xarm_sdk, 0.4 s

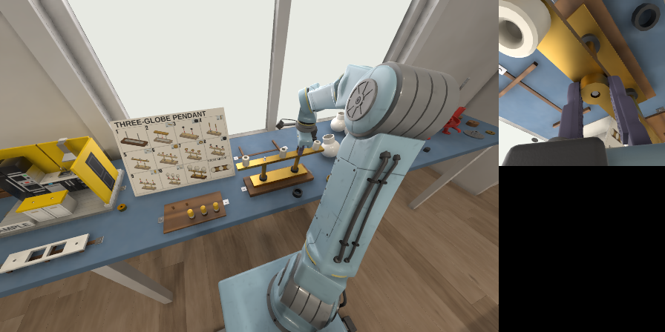R 466 -204 1018, 0 0 -100, -90 44 0, 25. Base. Camera 18 159 1430, 69 -23 -69, -32 -95 0
arm.set_servo_cartesian([466.4, -204.5, 1018.1, 180.0, -0.1, -116.2])
arm.set_gripper_position(294)
base.move(0.0, 0.0, 0.0)

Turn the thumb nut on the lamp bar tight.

arm.set_servo_cartesian([458.8, -211.7, 1017.0, 180.0, -0.1, -166.0])
arm.set_gripper_position(96)
